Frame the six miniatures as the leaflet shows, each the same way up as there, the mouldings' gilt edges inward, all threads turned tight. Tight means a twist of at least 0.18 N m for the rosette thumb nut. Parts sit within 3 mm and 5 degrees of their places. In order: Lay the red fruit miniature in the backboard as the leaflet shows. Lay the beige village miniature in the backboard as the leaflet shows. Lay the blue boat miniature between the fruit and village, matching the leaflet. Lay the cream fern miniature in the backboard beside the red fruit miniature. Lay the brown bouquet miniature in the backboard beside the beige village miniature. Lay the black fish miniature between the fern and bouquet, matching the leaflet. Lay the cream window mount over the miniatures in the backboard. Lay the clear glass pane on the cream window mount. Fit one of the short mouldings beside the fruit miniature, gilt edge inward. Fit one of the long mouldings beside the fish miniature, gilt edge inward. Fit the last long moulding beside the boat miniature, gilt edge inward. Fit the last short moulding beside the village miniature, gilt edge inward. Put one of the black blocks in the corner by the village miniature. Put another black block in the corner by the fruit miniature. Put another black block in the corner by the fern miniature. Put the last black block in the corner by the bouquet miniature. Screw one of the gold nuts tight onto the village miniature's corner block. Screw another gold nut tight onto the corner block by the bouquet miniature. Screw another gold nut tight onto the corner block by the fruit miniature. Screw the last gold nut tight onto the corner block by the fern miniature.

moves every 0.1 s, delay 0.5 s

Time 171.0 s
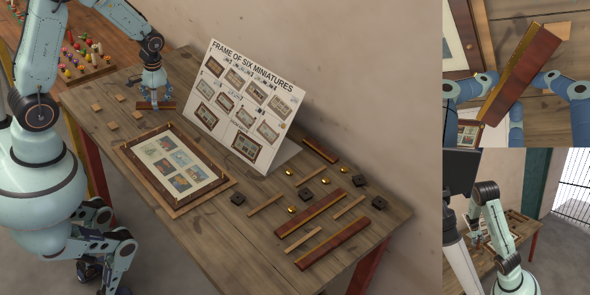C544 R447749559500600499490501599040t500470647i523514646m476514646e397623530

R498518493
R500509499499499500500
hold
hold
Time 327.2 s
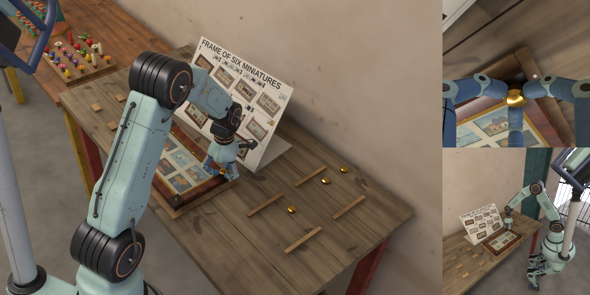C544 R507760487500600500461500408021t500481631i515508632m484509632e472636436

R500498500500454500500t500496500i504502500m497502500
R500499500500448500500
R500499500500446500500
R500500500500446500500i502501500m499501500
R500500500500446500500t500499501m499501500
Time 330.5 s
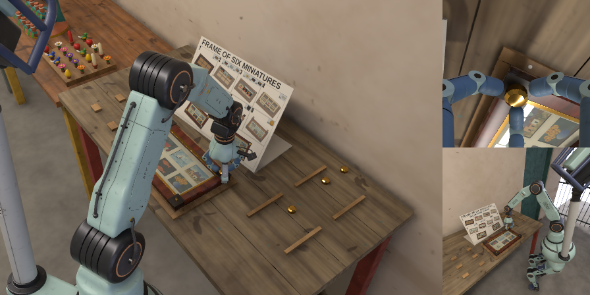C544 R507760487500600500421500439032t500476633i520512632m479512633e472636436

hold
Rt500505500i496497500m504497500
Rt500504500i496497500m501500500
Rt500498500
Rt500500499i498499499m503498498
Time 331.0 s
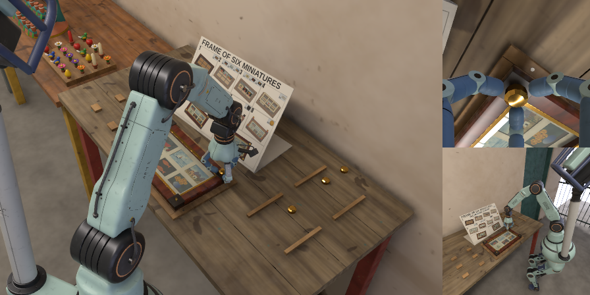C544 R507760487500600500428500430031t500476633i520512632m479512633e472636436

Rt500502497i496498496m507496496
Rt500503498i497498497m505497497
R500500500500507500500t500502499m504498498
R500499500500519500500
R500499500500533500500t500502499i496498498m505497497
R500500500500545500500
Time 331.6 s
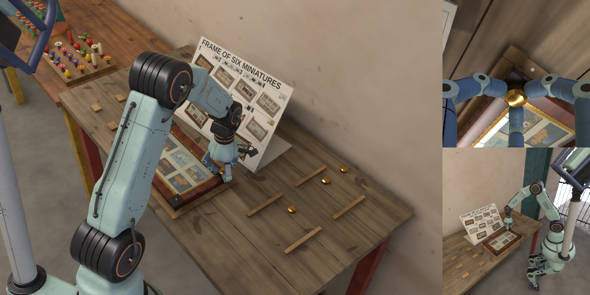C544 R507760487500600500428500430023t500480632i516509633m482510633e472636436

R500500500500552500500
R500500500500555500500t500503498i494498497m506496496
R501500500500555501500t500504498
R501499500500556501500i493498496m507496496
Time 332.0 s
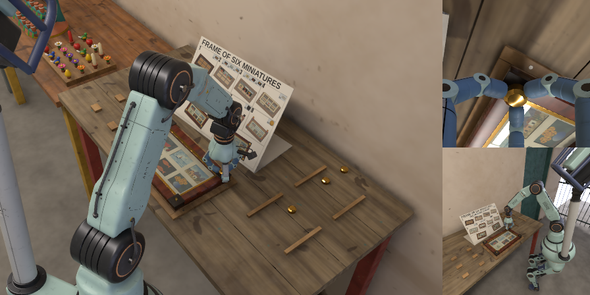C544 R507760487500600500416500446022t500481632i516509632m483510633e472636436

R500499500499556500500
R500499500499556500500i493497496m506495496
R501500500500555501500
R501500500500555501500
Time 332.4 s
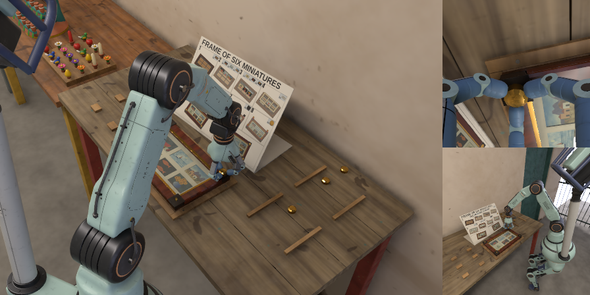C544 R507760487500600500402500520021t500481632i516509632m484510632e472636436

R501499500500555500500
R500499500500555500500
R500499500500555500500
R501499500500554500500
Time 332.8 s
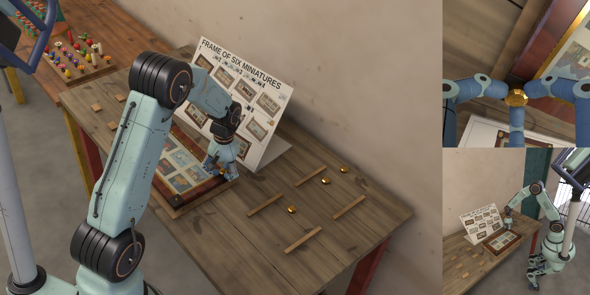C544 R507760487500600500450500586021t500482631i516509632m484510632e472636437

R501500499500555501500
R500500499500555501500
R500499500500554500500
R500499500500554500500
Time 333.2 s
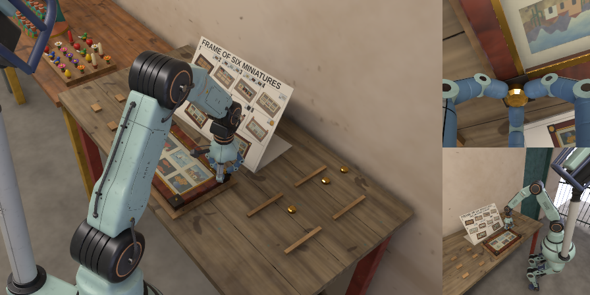C544 R507760487500600500530500595021t500481632i516509632m484509632e472636437

R500500499500555500500
R500500499500556500500
R500499500500555500500
R500499500500555501500
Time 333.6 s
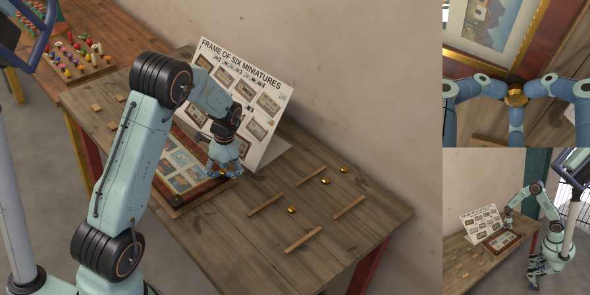C544 R507760487500600500590500543021t500481632i516509632m484509632e472636437

R500500500500555500500
R500500499500554500500
R500499500500555500500
R500499500500555500500
